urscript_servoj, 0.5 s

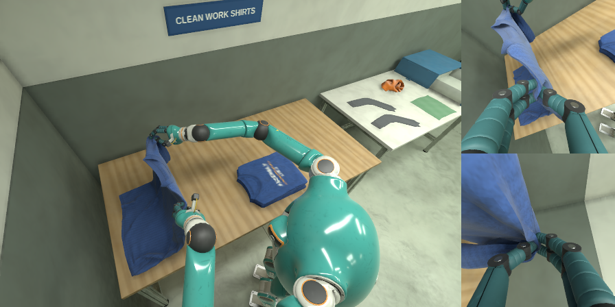R joints 91 47 -55 76 37 -53 62, 769 -148 397, 94 11 -33, 35 -14 93, 0, tips 0 -9 146, 12 3 147, -12 4 147. L joints 88 75 -44 120 -92 66 -92, 489 111 391, 56 -50 -66, -83 -40 -40, 0, tips 0 5 146, 12 -5 147, -12 -4 147. Torso joints 476. Base. Camera 250 390 1099, 18 -62 -76, -94 -33 4
servoj([1.5881, 0.8243, -0.9626, 1.3224, 0.6382, -0.9209, 1.0796]) # right
rq_move(255) # right
set_thumb([0.000, -0.009, 0.146]) # right
set_index([0.012, 0.003, 0.147]) # right
set_middle([-0.012, 0.004, 0.147]) # right
servoj([1.5348, 1.3036, -0.7687, 2.0956, -1.6096, 1.1434, -1.6092]) # left
rq_move(255) # left
set_thumb([0.000, 0.005, 0.146]) # left
set_index([0.012, -0.005, 0.147]) # left
set_middle([-0.012, -0.004, 0.147]) # left
set_torso([0.476])
set_base([0.000, 0.000, 0.0000])

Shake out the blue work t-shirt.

servoj([1.5971, 0.8013, -0.9649, 1.2911, 0.6338, -0.9136, 1.0736]) # right
set_thumb([0.000, 0.021, 0.128]) # right
set_index([0.012, -0.020, 0.134]) # right
set_middle([-0.012, -0.020, 0.134]) # right
servoj([1.5245, 1.3128, -0.7645, 2.0806, -1.5989, 1.1367, -1.6358]) # left
set_thumb([0.000, -0.025, 0.126]) # left
set_index([0.012, 0.018, 0.134]) # left
set_middle([-0.012, 0.020, 0.133]) # left
set_base([-0.005, -0.004, -0.0015])
